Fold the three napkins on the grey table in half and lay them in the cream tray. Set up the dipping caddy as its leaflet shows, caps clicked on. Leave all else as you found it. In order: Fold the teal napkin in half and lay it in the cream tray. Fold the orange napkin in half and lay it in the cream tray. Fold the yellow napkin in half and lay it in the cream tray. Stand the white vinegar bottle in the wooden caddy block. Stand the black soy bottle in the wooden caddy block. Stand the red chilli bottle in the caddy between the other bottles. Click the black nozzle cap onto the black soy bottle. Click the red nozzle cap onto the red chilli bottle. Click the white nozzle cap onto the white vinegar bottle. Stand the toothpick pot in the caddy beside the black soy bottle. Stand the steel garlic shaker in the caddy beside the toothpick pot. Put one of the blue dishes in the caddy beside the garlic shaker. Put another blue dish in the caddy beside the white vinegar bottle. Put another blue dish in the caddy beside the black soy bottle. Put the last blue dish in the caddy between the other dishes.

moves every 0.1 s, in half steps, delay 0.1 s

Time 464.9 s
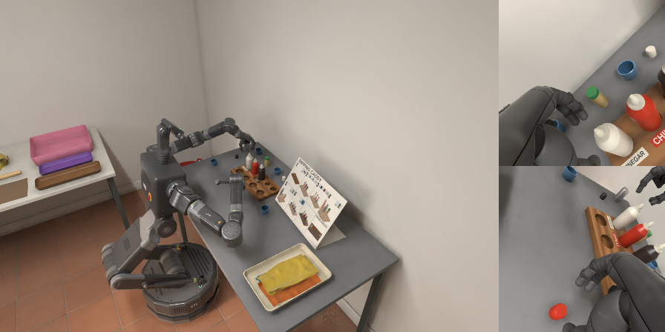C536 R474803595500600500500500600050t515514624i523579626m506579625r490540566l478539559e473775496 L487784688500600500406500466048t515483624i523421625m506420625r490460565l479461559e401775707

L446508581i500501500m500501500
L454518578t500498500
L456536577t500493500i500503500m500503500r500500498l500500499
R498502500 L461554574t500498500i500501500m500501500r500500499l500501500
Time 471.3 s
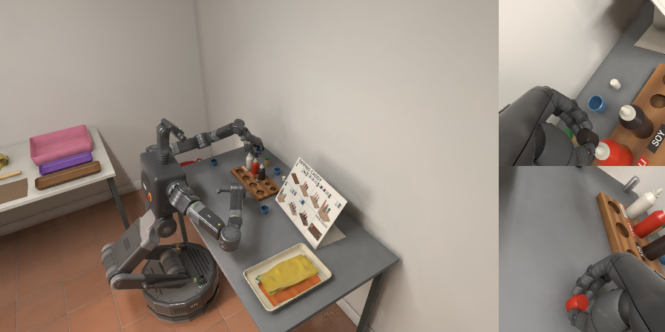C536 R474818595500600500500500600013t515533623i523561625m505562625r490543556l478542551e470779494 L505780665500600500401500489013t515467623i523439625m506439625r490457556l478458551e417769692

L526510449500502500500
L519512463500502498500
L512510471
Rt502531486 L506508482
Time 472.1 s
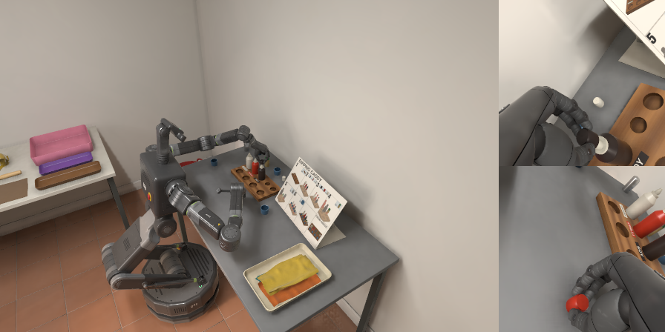C536 R474818595500600500500500600013t515533623i523561625m505562625r490543556l478542551e470779494 L512783652500600500400500491013t515467623i523439625m506439625r490457556l478458551e423768684

hold
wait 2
L495498503
hold
Rt501530486
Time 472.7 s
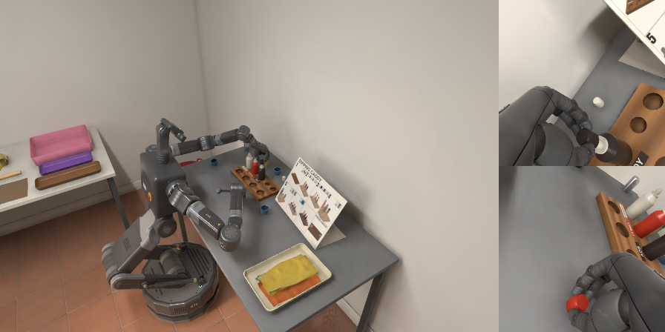C536 R474818595500600500500500600013t515533623i523561625m505562625r490543556l478542551e470779494 L511783652501600500400501491013t515468624i523439625m506439625r490457556l478458551e423768684

hold
hold
L498500500
L496502501503500497500
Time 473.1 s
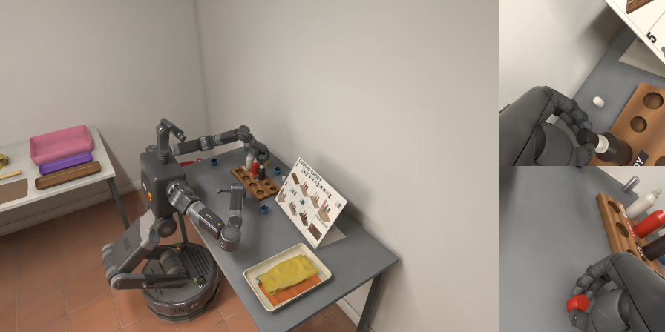C536 R474818595500600500500500600013t514533623i523561625m505562625r490543556l478542551e470779494 L511783652501600500400501491013t515468624i523439625m506439625r490457556l478458551e423768684

L496506499505500495500
L496508499505500493500
L496510501
L496510501
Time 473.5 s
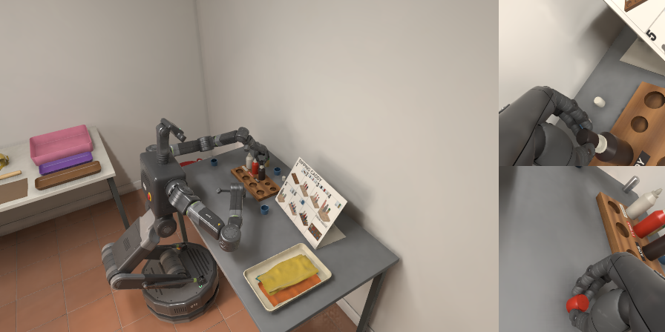C536 R474818595500600500500500600013t514533623i523561625m505562625r490543556l478542551e470779494 L511785652504600502400504491013t515468624i523439625m506439625r490457556l478458551e422770685

L498512500
L498512500
L498512500
L496510501
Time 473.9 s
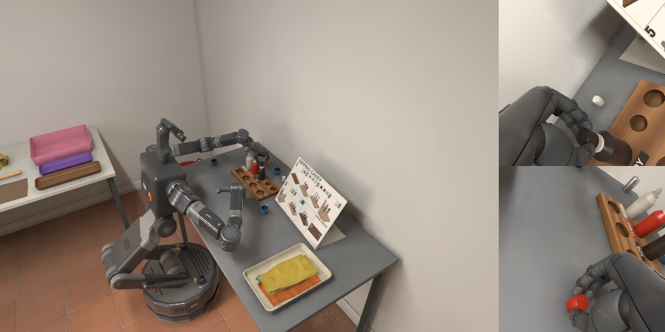C536 R474818595500600500500500600013t514533623i523561625m505562625r490543556l478542551e470779494 L511788652504600502400504491013t515468624i523439625m506439625r490457556l478458551e422772685

L496506501
L496504501
L498506502
L498508502
hold
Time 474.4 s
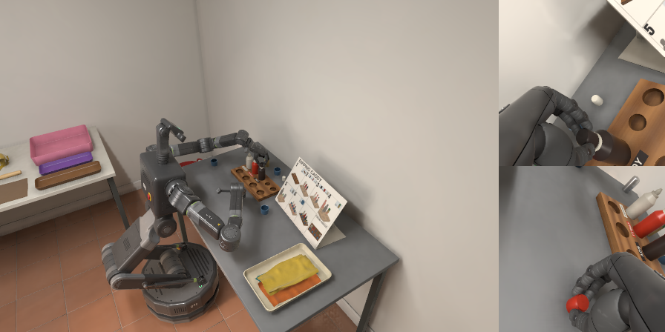C536 R474818595500600500500500600013t514533623i523561625m505562625r490543556l478542551e470779494 L511789652505600502400505491013t515468623i523439625m506439625r490457556l478458551e421773685

L496510501
hold
hold
hold
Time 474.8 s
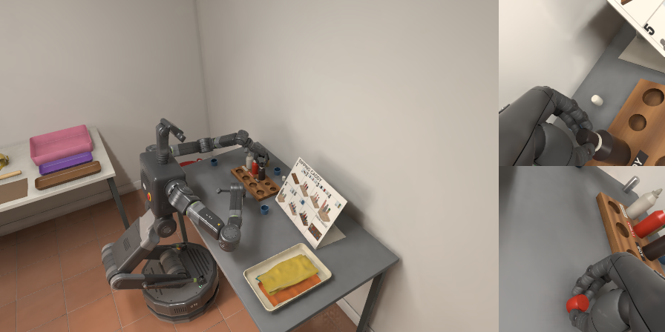C536 R474818595500600500500500600013t514533623i523561625m505562625r490543556l478542551e470779494 L511789652505600503400505491013t514467623i523439625m506439625r490457556l478458551e421773685

L498510500
L498512502
L498514500
hold
Ri497481492
Lt504470487i497520491
L497510503
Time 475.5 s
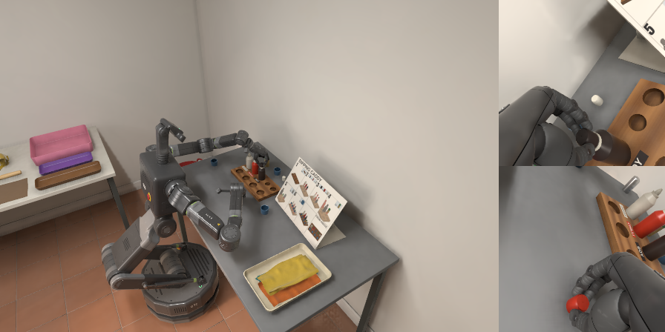C536 R473818595500600500500500600013t514533623i522561625m504562625r490543556l478542551e470779494 L511789652505600503401505491013t514468624i524440625m506439625r490457556l478458551e421773685

L497506503
L498502502
L498496500
L498494500
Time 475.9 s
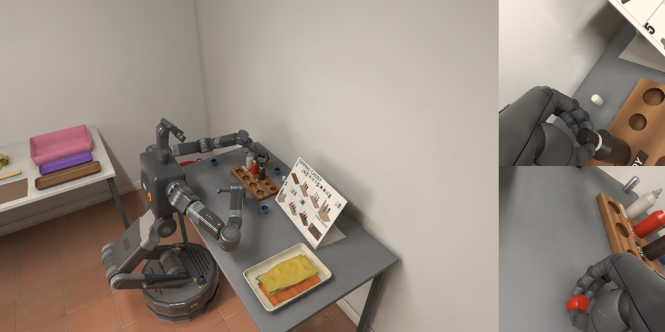C536 R474818595500600500500500600013t514533623i522561625m504562625r490543556l478542551e470779494 L511789652504600502400504491013t515468624i525441625m506439625r490457556l478458551e421773685

L498492500
L496490501
L496488499
hold
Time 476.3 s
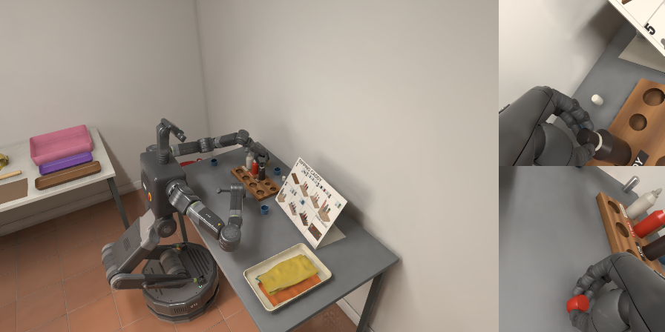C536 R474818595500600500500500600013t514533623i522561625m504562625r490543556l478542551e470779494 L511788652504600502400504491013t515468624i525441625m506439625r490457556l478458551e422773685

hold
hold
L498500500
L498502500
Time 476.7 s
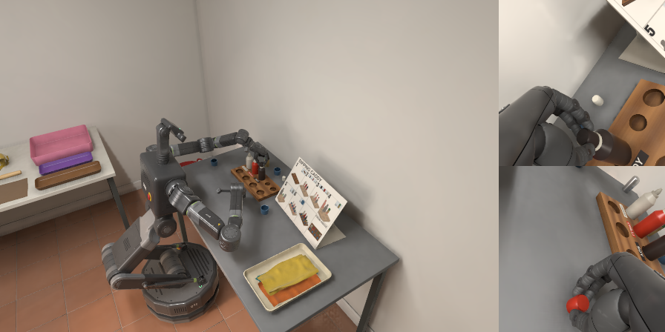C536 R474818595500600500500500600013t514533623i522561625m504562625r490543556l478542551e470779494 L511788652504600502400504491013t515468624i525441625m506439625r490457556l478458551e422772685

L496504501t505469487
L496502501t504476491i496515494m499512494
Lt501492497i498505498m500504498
Lt500501500i500499500m500499500
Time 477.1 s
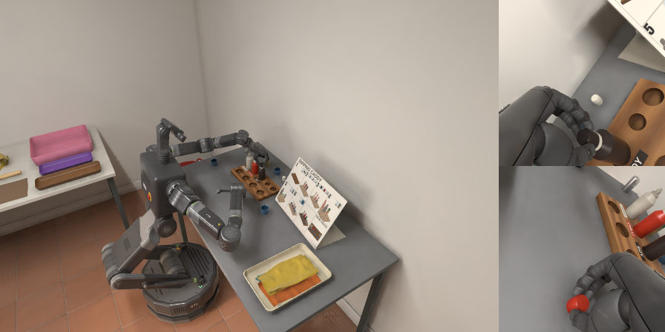C536 R474818595500600500500500600013t514533623i522561625m504562625r490543556l478542551e470779494 L511789652504600502400504491013t515468624i525441625m506439625r490457556l478458551e421773685

Lt500501500i500499500m500498500
Lt500501500i500498500m500498500
L498500500t500501500i500498500m500498500
Lt500505500i500494500m500494500r500501501l500501501
Lt500508500i500489500m500489500r500503503l500500503
